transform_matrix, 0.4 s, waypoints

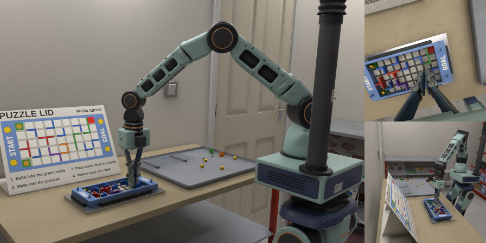R 446 381 49, 1 -1 -100, -1 -100 1, 3. Base. Camera -516 1041 459, 73 -67 -17, -67 -74 3
matrix: 1.000 -0.009 0.006 0.446 -0.009 -1.000 -0.006 0.381 0.006 0.006 -1.000 0.049; gripper: 0.003
base: 0.000 0.000 0.000

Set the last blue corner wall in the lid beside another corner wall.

matrix: 1.000 -0.009 0.007 0.447 -0.009 -1.000 -0.006 0.381 0.007 0.006 -1.000 0.042; gripper: 0.000
